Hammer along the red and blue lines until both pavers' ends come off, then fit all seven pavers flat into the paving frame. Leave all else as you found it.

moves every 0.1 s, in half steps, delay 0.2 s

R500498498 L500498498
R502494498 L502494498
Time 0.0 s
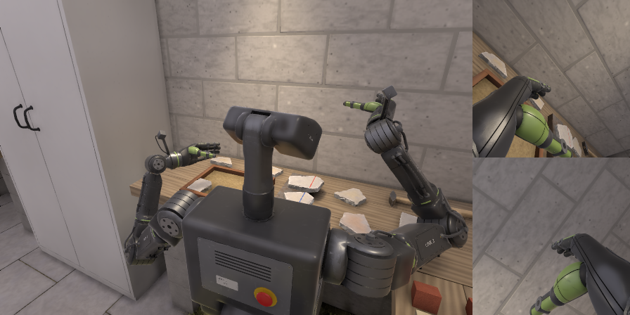C524 R596546460470490595595493529096t515488623i521606624m504606625r487607622l472604602e628615392 L477598493600501493493494400096t515512623i521394624m504394625r487393622l472396602e416661431

R502484500e500486500 L502484498e500484500
R500470500e500470500 L500468500e500470498
R500456498e500458500 L500456500e500458500
R500448498e498452504 L502448498e496452506
R502448498e498452504 L502448498e496452506
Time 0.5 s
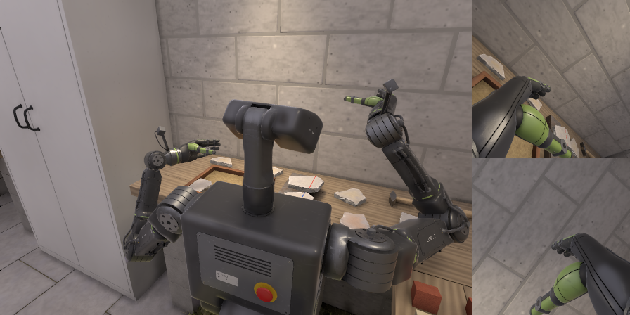C524 R595541460470490595595493529096t515488623i521606624m504606625r487607622l472604602e628612393 L477593493600500493493494400096t515512623i521394624m504394625r487393622l472396602e416658432

R502456498e500458500 L500454498e500458502
R502460498e500460498 L500458498e502460498
R500458498e500460498 L500456498e500460498
R500456498e500458500 L502456498e500458500
R500456498e500458500 L502458498e500460500
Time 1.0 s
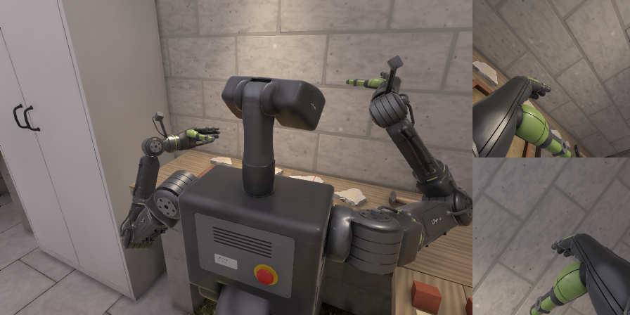C524 R596529460470490595595493529096t515488623i521606624m504606625r487607622l472604602e627599393 L477581493600501493493493400096t515512623i521394624m504394625r487393622l472396602e415646432

R502460498e500460500 L500460498e500460500
R502462496e500464498 L500460498e500462500
R502468496e502468496 L500466498e504466496
R500480498e502478494 L502480498e506478492
R500492498 Le504492494
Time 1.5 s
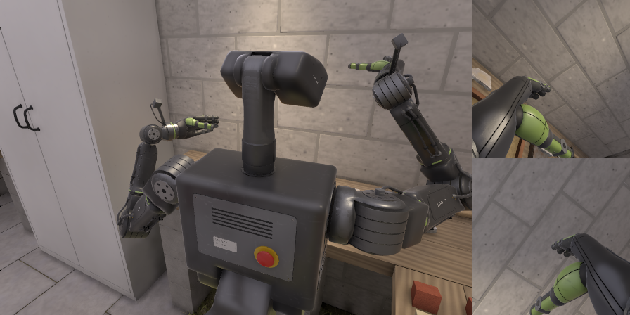C524 R596518460470490595595493529096t515488623i521606624m504606625r487607622l472604602e628588393 L477570493600501493493494400096t515512623i521394624m504394625r487393622l472396602e415635432

hold
L500496498
hold
hold
hold
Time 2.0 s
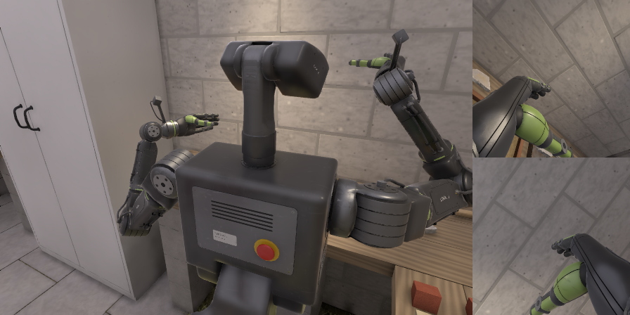C524 R596517460470490595595493529096t515488623i521606624m504606625r487607622l472604602e628586392 L477569493600501493493494400096t515512623i521394624m504394625r487393622l472396602e416632431

Ri501500500r500492501l500499501
Ri502500500m501500500r500462496l502480507
Rm502500500r502437471l505448498
Ri502500500m502500500r502445450l507437472
Rr502472451l505457452
Rr501495471l503484462
Rl500501482
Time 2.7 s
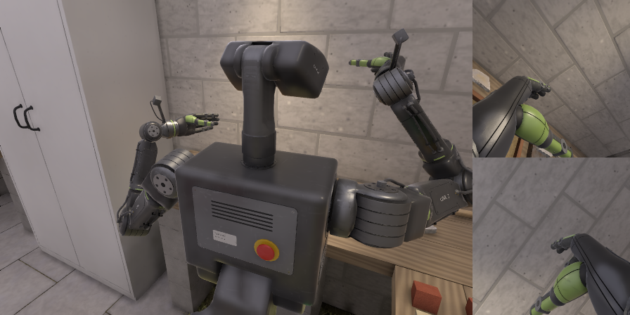C524 R596517460470490595595493529096t515488623i523605624m506606625r489545596l476554601e628586392 L477569493600501493493494400096t515512623i521394624m504394625r487393622l472396602e416632431

Rl500501495
R502500498r500500499l500501497
R502506504496500496500r500500499
R507518514488500488500
R513534526477502481500
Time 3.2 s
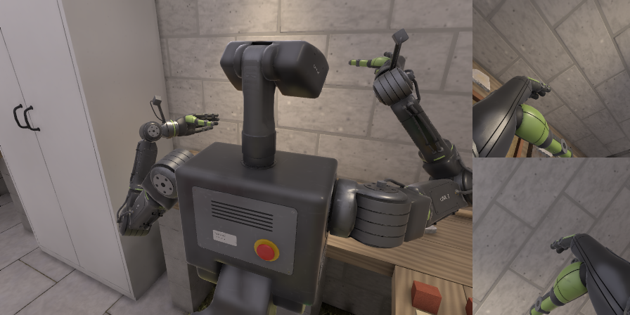C524 R596517460470490595595493529096t515488623i524605624m506606625r490540567l478539561e628586392 L477569493600501493493494400096t515512623i521394624m504394625r487393622l472396602e416632432

R519550535469502473500
R525566541461500467500
R534582543453496462500
R541596541449494460500
R551610536444492458500
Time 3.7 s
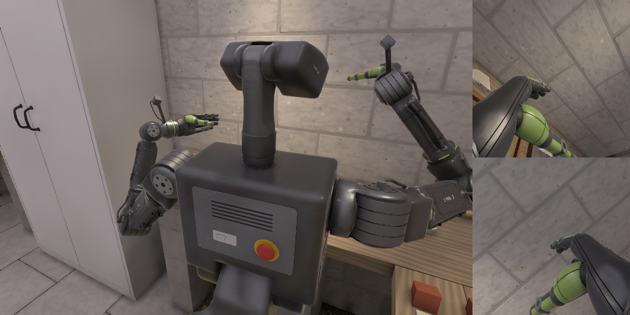C524 R599529468472518594593481532096t515488623i524605624m506606625r490540566l478539560e630585388 L477569493600501493493494400096t515512623i521394624m504394625r487393622l472396602e416632432

R559620526440488456500
R567624514440484458500e515494461
R572626501441480462500e516492455
R578624487443478466500e514496455
R577620475445476472500e512496458
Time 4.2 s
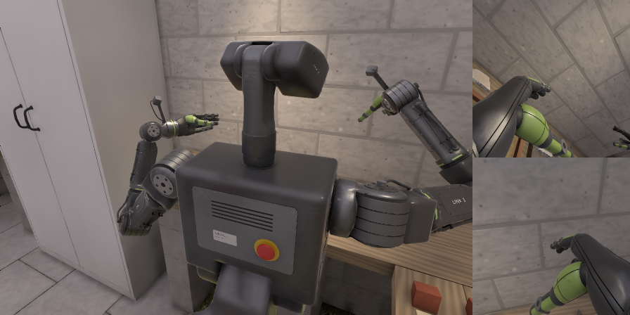C524 R614562476482572567578469554096t515488623i524605624m506606625r490540566l478539560e634585379 L477569493600501493493494400096t515512623i521394624m504394625r487393622l472396602e416632431

R575610465451476476500e511496460
R573598459457476480500e509494464
R567588458461478485500e507496466
R558574456468480489500e505498472
R549558460476484491500e503502478
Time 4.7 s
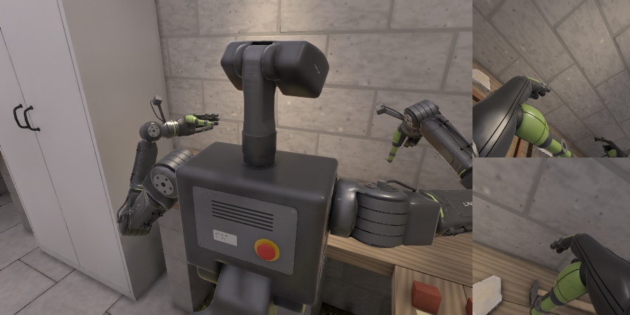C524 R635595469494597523556484581096t515488623i524605624m506606625r490540566l478539560e637584368 L477569493600501493493493400096t515512623i521394624m504394625r487393622l472396602e416632431

R537544467482488495500e503496478
R525530475488490496500e502498488
R515514483494494498500e502498490
Re500502498
R500498498500500498500
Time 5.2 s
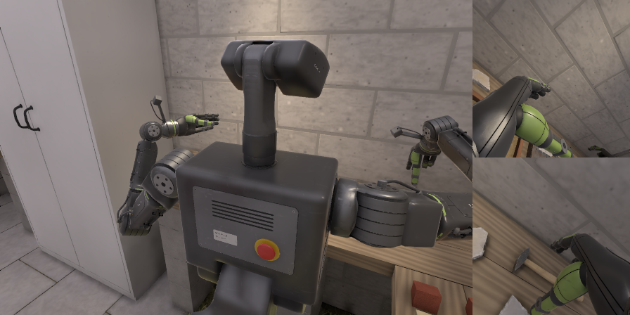C524 R648610459499600501543499590096t515488623i524605624m506606625r490540566l478539560e638584362 L477569493600501492493494400096t515512623i521394624m504394625r487393622l472396602e416632431

hold
hold
hold
hold
R498494498
R498494496
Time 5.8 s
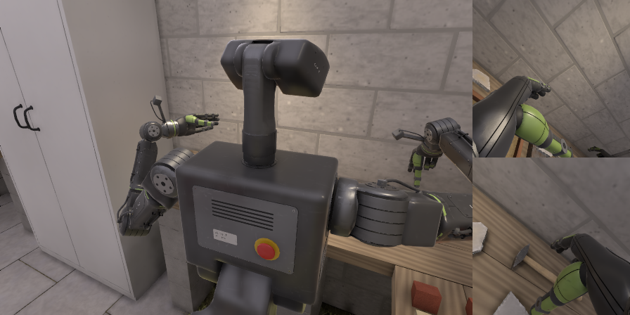C524 R648611458500600500543500590096t515488623i524605624m506606625r490540566l478539560e638584362 L477569493600501493493494400096t515512623i521394624m504394625r487393622l472396602e416632431

hold
hold
hold
B496503498
B487511494
R496494496500500500500 B476520489
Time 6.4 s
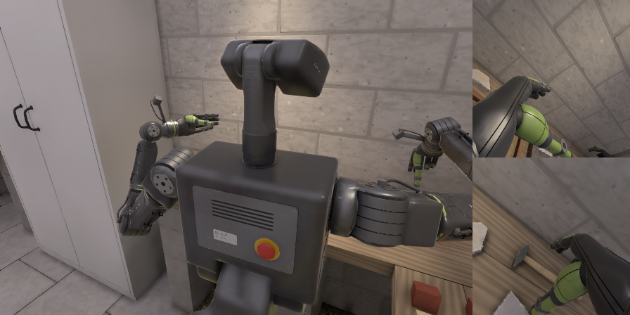C524 R648611458500600500543500590096t515488623i524605624m506606625r490540566l478539560e638584362 L477569493600501493493494400096t515512623i521394624m504394625r487393622l472396602e416632431

B469525486
B471524486
B481516491
hold
hold
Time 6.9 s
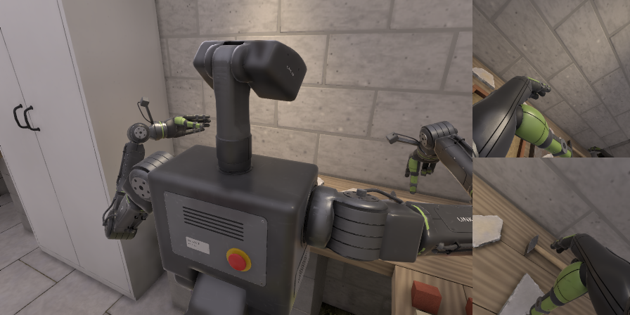C524 R637610445501600501546499589096t515488623i524605624m506606625r490540566l478539560e624584350 L467568486599500489489494401096t515512623i521394624m504394625r487393622l472396602e405632428

R514512505
hold
hold
hold
hold
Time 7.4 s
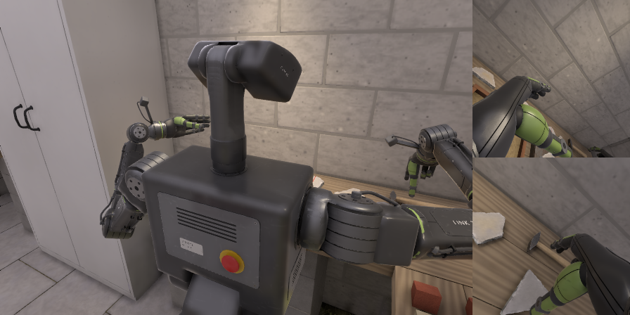C524 R637612445500600500547500588096t515488623i524605624m506606625r490540566l478539560e622584349 L468569487599501488488493401096t515512623i521394624m504394625r487393622l472396602e403632428

hold
hold
hold
R506498512t500510501i500486501m500489500
R517500529t500512501i500485501m500488500
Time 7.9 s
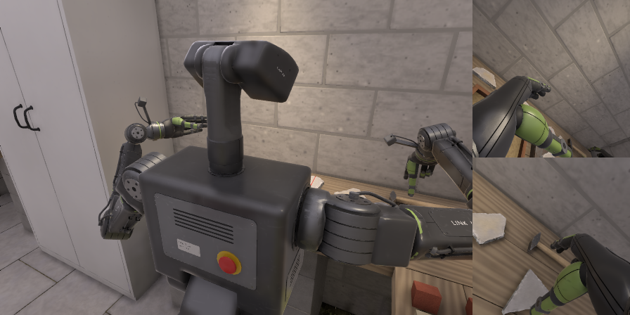C524 R636611444500600500547500588096t515488623i524605624m506606625r490540566l478539560e622584349 L467569487599501488488493401096t515512623i521394624m504394625r487393622l472396602e403632428

R530502551t500513501i500487500m500488500
R538504567t500505500i500496500m500495500
R545508576t500505500m500495500
R549512578t500505500i500498500m500498500l500500499
R545526572t500513501i499493500m500495500r500500498l501500498
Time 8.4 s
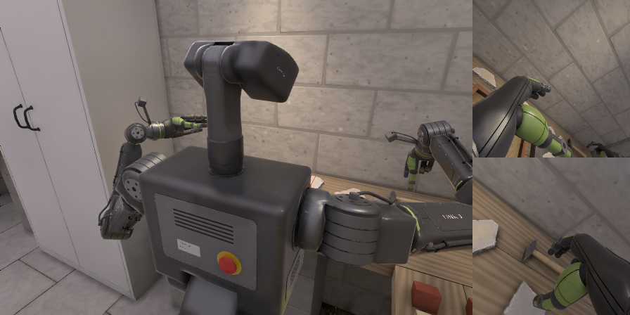C524 R642612454499600500546500589075t515501624i524590625m506593625r490540566l478539560e620584360 L467569487599501488488494401096t515512623i521394624m504394625r487393622l472396602e403632428

R536540561t500505500i500498500m500498500r500500499l501500499
R525554539t500498500i500502500r500500501
R515560521r500500501l500500501
R508552508
R502536502
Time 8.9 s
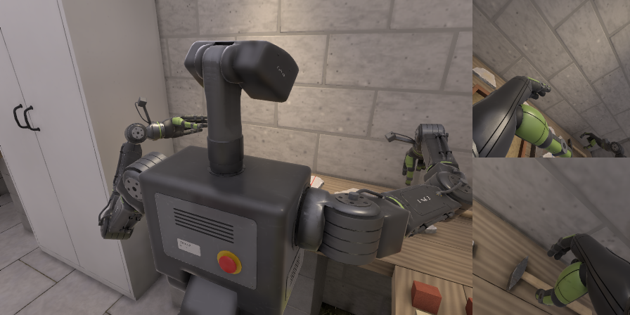C524 R652621472499600500546501589064t515509625i524587626m506589625r490540565l479539559e612584382 L467569487599501488488493401096t515512623i521394624m504394625r487393622l472396602e403632428

R500518500
R500506498500500500500
hold
hold
R498512498t500504500i500495500m500495500
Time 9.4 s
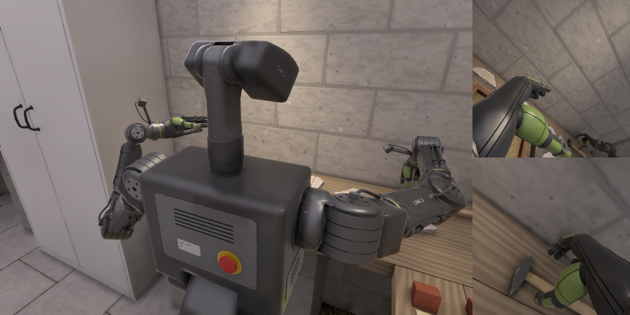C524 R654630474500600500547500588069t515505625i524589625m506589625r490540566l479539560e610588384 L467569487599501488488494401096t515512623i521394624m504394625r487393622l472396602e403632428

R496528496
R496540494t500504500m500495500
R498538494t500504500i500495500m500495500
R498534496500502500500t500504500
R498528496t500504500e498508498
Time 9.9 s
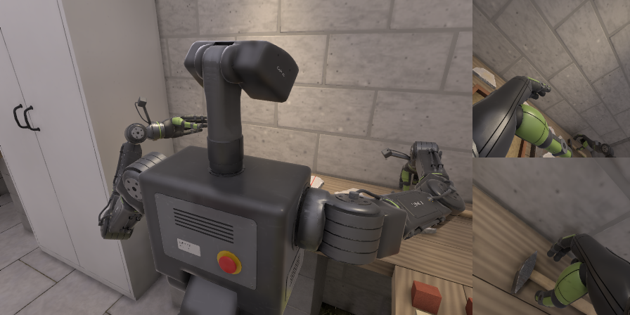C524 R653635473500600500547500588061t515508625i524585625m506584625r490540566l479539560e610591383 L467569487599501488488493401096t515512623i521394624m504394625r487393622l472396602e403632428

R498526496m500498500e498508500
R500522498t501511499i500494500m500494499r500500498l500500498e496508502
R498520500t500503500i500498500m500498500r500500499l500500499e494508506
R500516498t500499500i500501500m500501500r500500501l501500500e496504502
Rr500500501l500500501e498504502
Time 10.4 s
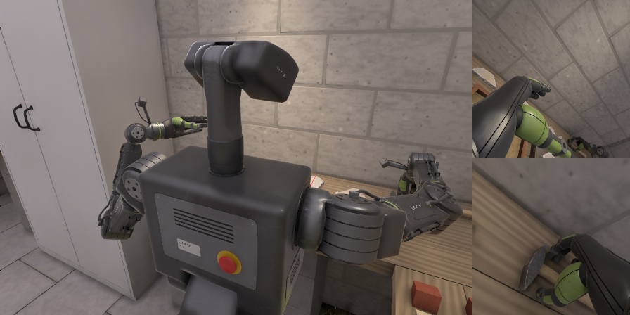C524 R653644473500600500547500588050t515514624i524580626m506579625r490540566l479539560e609594383 L467569487599501488488494401096t515512623i521394624m504394625r487393622l472396602e403632428

hold
R500514496t499495500i501503500m501503500
Ri501504500
R500512496t499495500
R500504496i501505500l501500500
R500496496t499503501i500497501m500496501
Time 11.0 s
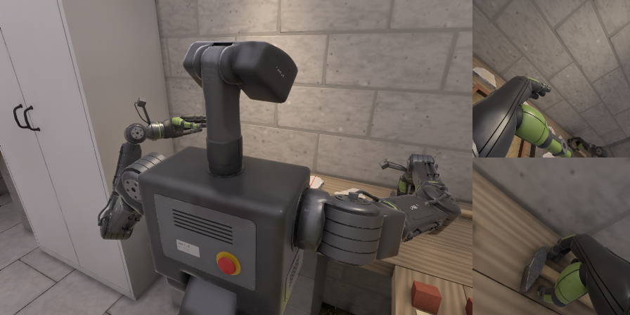C524 R653644473500600501548499588048t515515624i524578625m506580625r490540566l478539560e609594383 L467569487599500488488494401096t515512623i521394624m504394625r487393622l472396602e403632428

R500494498t500505500
hold
Rt500505500i500494500m500494500
R500496496t500504500i500493500m500494500
Rt500504500i500493500m500494500
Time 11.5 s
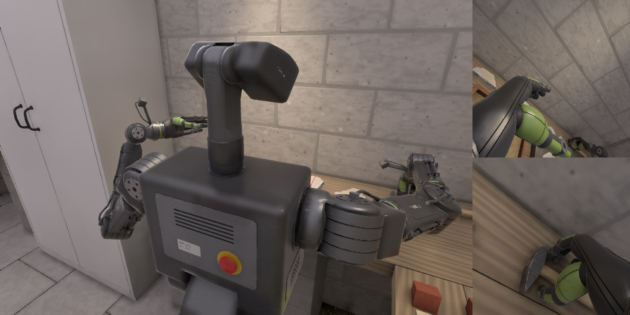C524 R653644473500600500547500588045t515517624i524577626m507577626r490540566l479539560e609594383 L467569487599501488488493401096t515512623i521394624m504394625r487393622l472396602e403632428

Rt500504500i500493500m500494500
Rt500504500i500493500m500494500
Rt500504500i500493500m500494500
Rt500505500i500493500m500494500
Rt500505500i500493500m500494500
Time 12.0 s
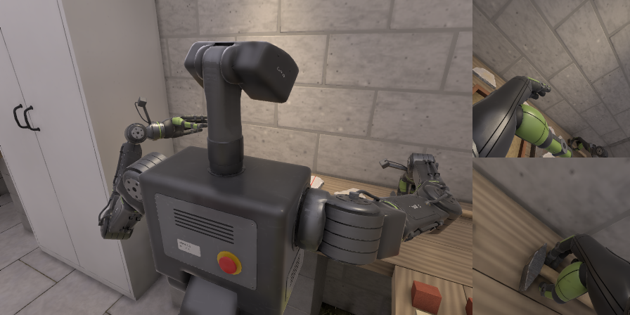C524 R653644473500600500547500588029t515523625i524566626m507568626r490540566l479539560e609594383 L467569487599501488488494401096t515512623i521394624m504394625r487393622l472396602e403632428

Rt500505500i500493500m500494500
Rt500505499i500497499m500494499
Rt500501500m500494500
Rt500506498i499494498m500497498
Rt501517495i498489497m499493496r500500498l500500498
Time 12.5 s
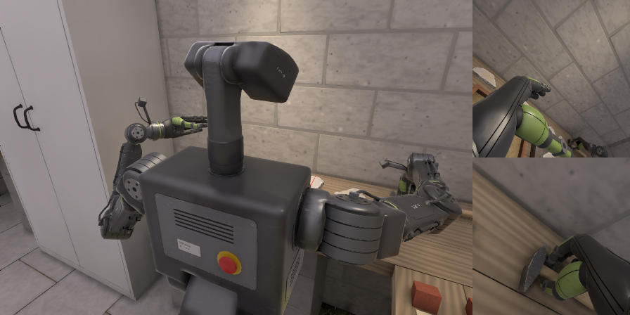C524 R653644473500600500547500588016t515528625i524558626m507559626r490540566l479539560e609593383 L467569487599501488488494401096t515512623i521394624m504394625r487393622l472396602e403632428

Rt503528490i497485495m499489493r500500497
Rt503530489i497484494m499488494l501500497
R500494498m499488494r500500497
R500478498i496485494r500500497l501501498
R500458498l500500498
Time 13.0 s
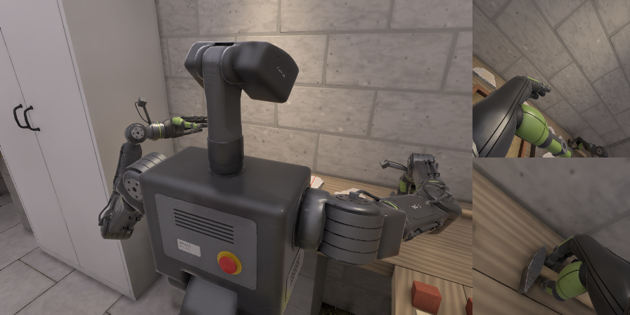C524 R653644473500600500547500588012t515529624i525556626m507557625r490540563l479539558e609594383 L467569487599501488488494401096t515512623i521394624m504394625r487393622l472396602e403632428

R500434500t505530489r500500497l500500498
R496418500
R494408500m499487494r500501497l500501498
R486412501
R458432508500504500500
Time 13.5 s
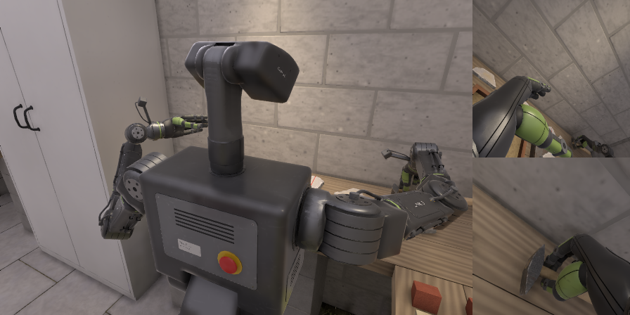C524 R653632473500600500547500588012t514529624i524556626m507558625r490540560l479540554e611589382 L467569487599501488488494401096t515512623i521394624m504394625r487393622l472396602e403632428

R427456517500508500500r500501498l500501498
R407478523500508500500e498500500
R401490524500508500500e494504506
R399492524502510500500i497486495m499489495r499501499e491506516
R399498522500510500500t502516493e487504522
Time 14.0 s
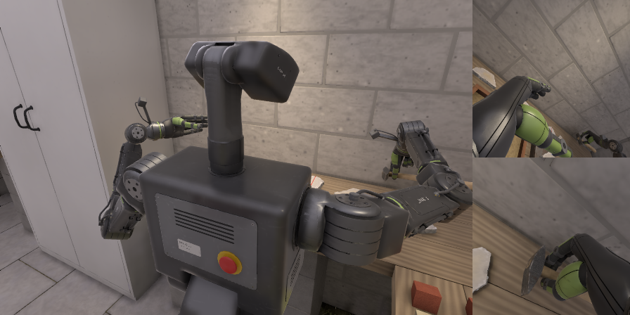C524 R639618476500600500551500586001t515537623i523552625m507554624r490541557l478541552e612585382 L467569487599501488488494401096t515512623i521394624m504394625r487393622l472396602e403632428

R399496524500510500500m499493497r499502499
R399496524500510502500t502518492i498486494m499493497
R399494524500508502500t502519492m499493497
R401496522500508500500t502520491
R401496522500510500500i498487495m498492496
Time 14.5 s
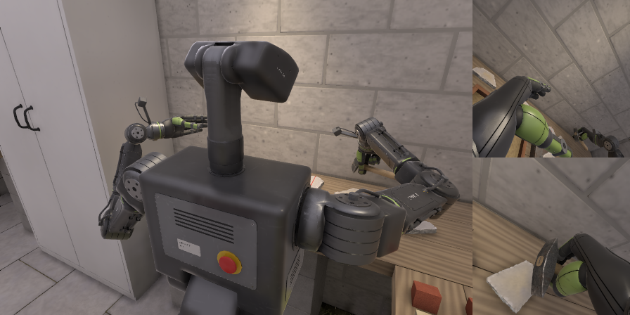C524 R612618483500600500559500581000t516542621i522550625m506548622r490543556l478541551e608586388 L467569487599501488488493401096t515512623i521394624m504394625r487393622l472396602e403632428

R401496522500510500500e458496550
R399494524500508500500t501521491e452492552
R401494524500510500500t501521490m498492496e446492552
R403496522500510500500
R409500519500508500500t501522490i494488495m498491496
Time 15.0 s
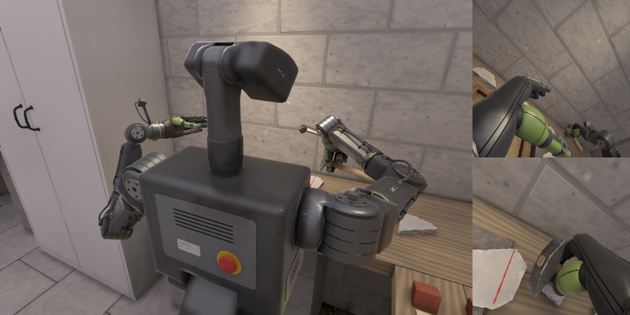C524 R584617489500600500565500576000t516543622i525548625m507547622r490543556l478541551e597586400 L467569487599501488488493401096t515512623i521394624m504394625r487393622l472396602e403632428

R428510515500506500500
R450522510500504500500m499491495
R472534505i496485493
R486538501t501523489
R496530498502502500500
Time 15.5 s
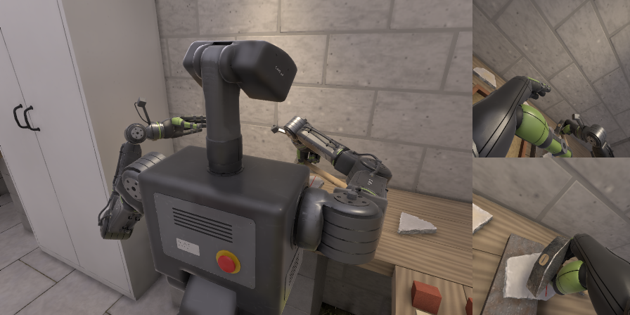C524 R563621495500600500571500571000t516543622i523550626m507546623r490543556l478541551e583587411 L467569487599500488488493401096t515512623i521394624m504394625r487393622l472396602e403632428

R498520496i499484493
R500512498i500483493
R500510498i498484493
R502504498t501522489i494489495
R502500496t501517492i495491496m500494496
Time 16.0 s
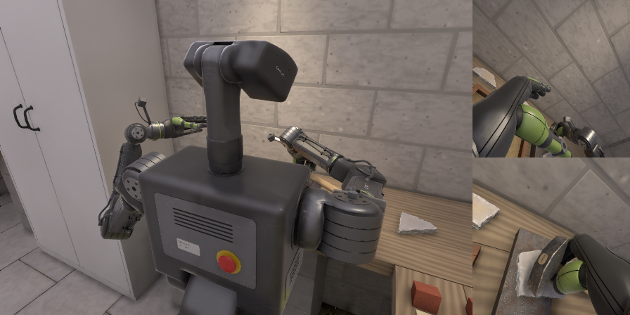C524 R561629495500600500572500570000t516544622i526548625m506545623r490543556l478541551e582592411 L467569487599501488488494401096t515512623i521394624m504394625r487393622l472396602e403631428

R502498496t500506498i499497499m500498499
Rt500499500i502500500m500501500
Rt500496500i501502500m500503500
Rt499495500i500503500m500505500
Rt498480501i500522499m501520502r500498504l500499502
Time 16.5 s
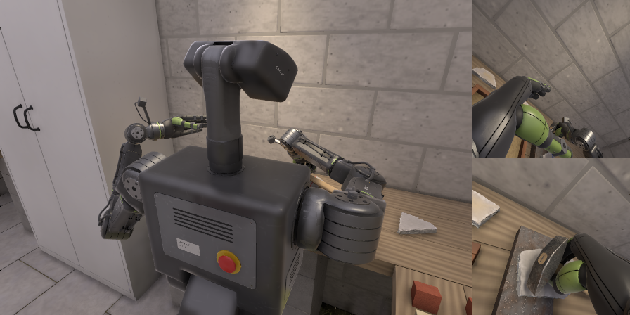C524 R561630495500600500571500570000t517543622i526551626m506546623r490543556l478541551e582593410 L467569487599501488488493401096t515512623i521394624m504394625r487393622l472396602e403632428

Rt498467501i499533498m501525503r500499504l501498505
Rt499466499i497530496m500520501r500498507l500499504
Rt500485500i498513498m499515500r500500504
Rt500503501i499500501m500508500l500500502
Ri500496502r500500502
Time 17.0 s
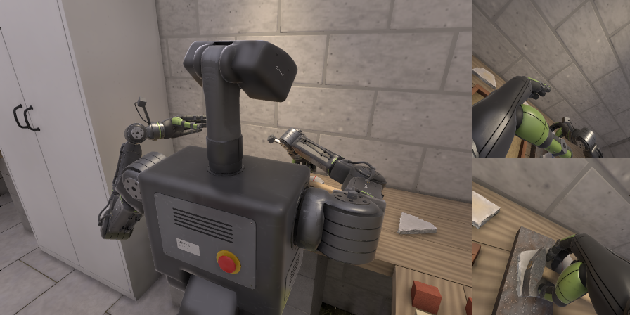C524 R561630495500600500571500570046t515513624i525578624m507570625r490541560l478540555e582592410 L467569487599501488488493401096t515512623i521394624m504394625r487393622l472396602e403632428

Rt500507501i500497501m500501500
Rr500500502l501500502
Ri500499500r500500502
R500494498
R500478498r500499501l500500501
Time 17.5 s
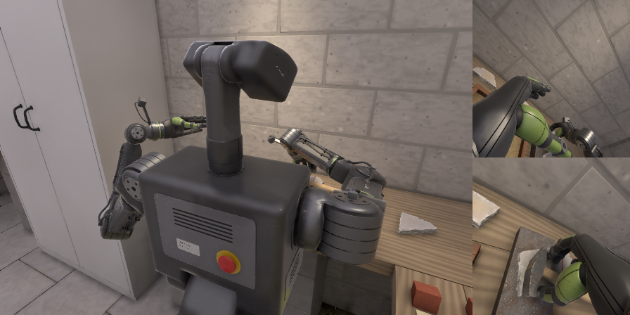C524 R561630495500600500571500570047t515516625i524578625m506578625r490541564l478540558e582592410 L467569487599501488488493401096t515512623i521394624m504394625r487393622l472396602e403632428

R502458498r500499501e502474506
R502442496l500499501e504466506
R508436492504500500500e510468502
R521450479514496495500
R539468465524494489500
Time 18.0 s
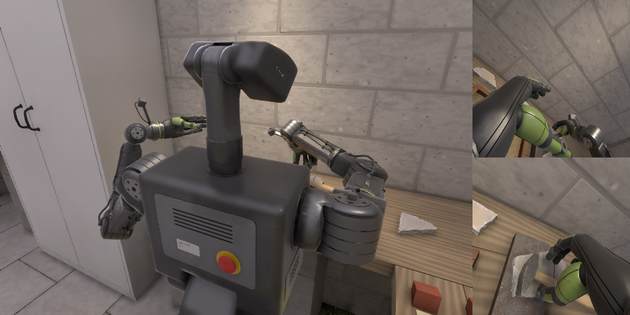C524 R561621495500600501571500570046t515516625i524577625m506578625r490540566l478539559e582588411 L467569487599500488488493401096t515512623i521394624m504394625r487393622l472396602e403632428

R558490450535492485500
R568502440543490482500
R574508433547488480500
R572508433547488480500e578532379
R562508442541488484500
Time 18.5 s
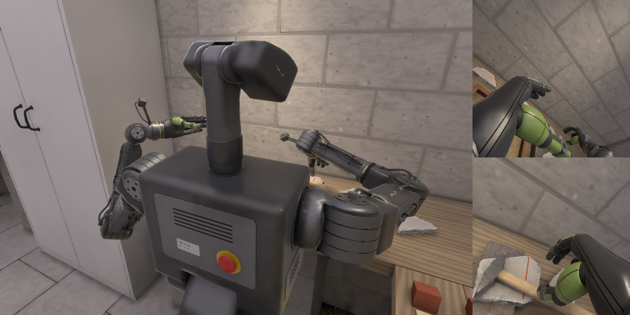C524 R575616485511595531564470570046t515516625i524577625m506578625r490540566l478539560e600591396 L467569487599501488488494401096t515512623i521394624m504394625r487393622l472396602e403632428

R550506452534490487500
R537506467524494489500
R523504479516496493500
R510500490
hold
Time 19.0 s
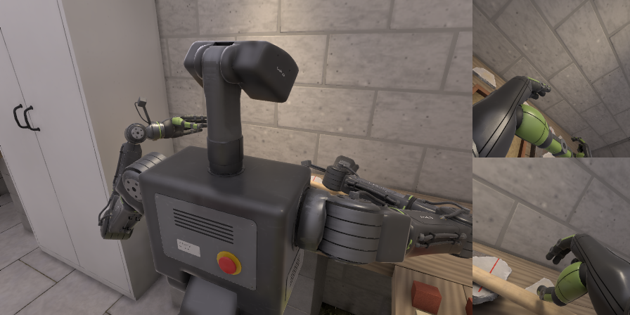C524 R590617474519578560553441561046t515516625i524577625m506578625r490540566l478539560e614598369 L467569487599501488488494401096t515512623i521394624m504394625r487393622l472396602e403632428

hold
R502498498
hold
Rt516507500i501511500m500504501r500500501
Rt542528492i502533495m500521503r500500517l501498505
Rt553551477i503554481m500544498r497527548l497507528
Rt537566460i502549476m499560485r492579547l487543544
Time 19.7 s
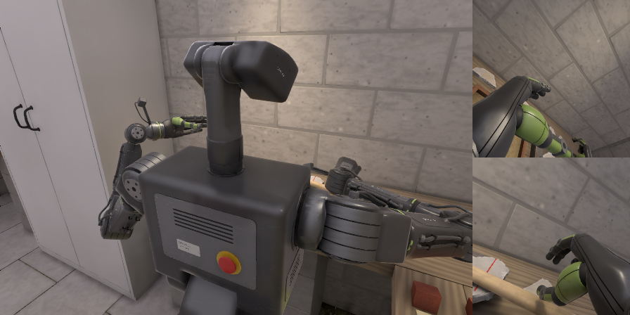C524 R590617473519577561552439560047t518517625i524579626m506578625r490540566l478539560e615599366 L467569487599501488488494401096t515512623i521394624m504394625r487393622l472396602e403632428

Rt504564455i501534477m498549480r493598517l478573528
Rt486544468i500514488r496576488l481573500
Rt489518486i500506494m499514488l495546484
Rt494505497i499493505m500503496r500511490l500516488
Rt501498502i498471514m500483509r501496503l502502498
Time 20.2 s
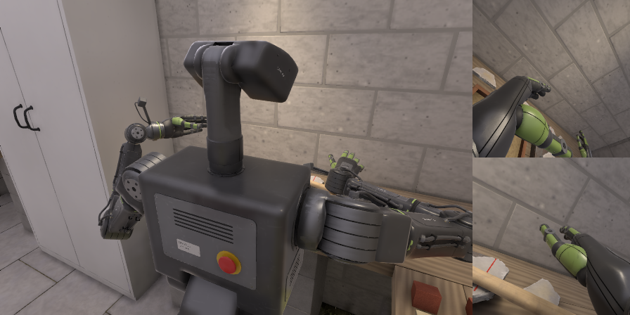C524 R590617473519577561552439560031t565597577i527641600m505645610r483631609l459603600e615599366 L467569487599501488488494401096t515512623i521394624m504394625r487393622l472396602e403632428

Rt503496504i497452510m500454514r502470512l504484508
Rt504494505i497452501m500445505r503451509l507465509
Ri499467493m500456495r503450498l508456501
Rt502497502m500477492r502469494l506466494
Rt502499500m500491496
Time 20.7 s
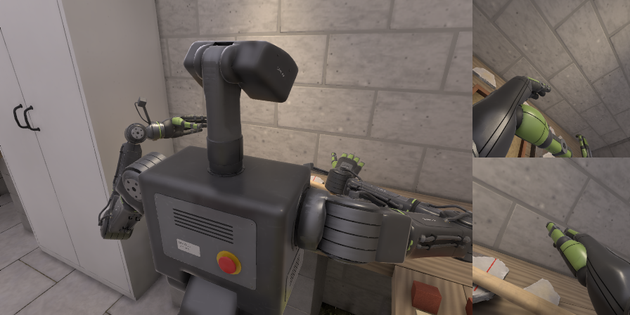C524 R590617473519577561552439560000t562598578i524596611m504608619r485611614l463602598e615599366 L467569487599501488488493401096t515512623i521394624m504394625r487393622l472396602e403632428

Rr500494498
R500500498r500497498l500499499
R502514498502496500500
R506532500500494500500
R508550500500492498500e499510486
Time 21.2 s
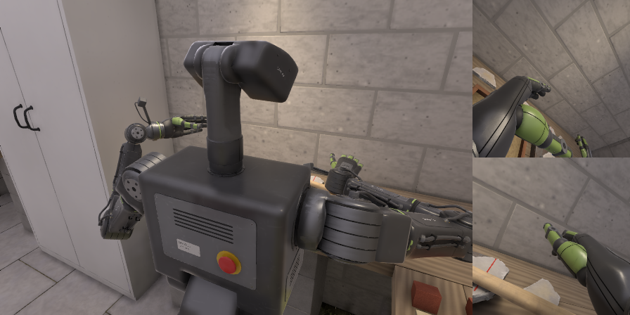C524 R590617473519577561552439560000t565596579i524581605m505585611r487579606l469568591e615599366 L467569487599501488488494401096t515512623i521394624m504394625r487393622l472396602e403632428

R508560502500490498500
R508558500500492500500
R506548498500494500500
R502538498
R500536498
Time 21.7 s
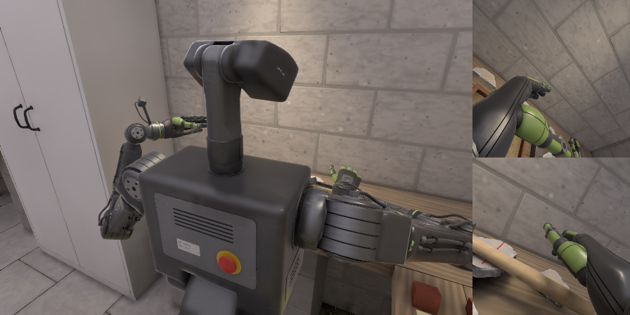C524 R592631474516577562548439563000t565596579i524581605m505585611r487578606l469568591e614603363 L467569487599501488488494401096t515512623i521394624m504394625r487393622l472396602e403631428

R498534498
R500534498
R498526494e498506500
R496518490e500504498
R493508486
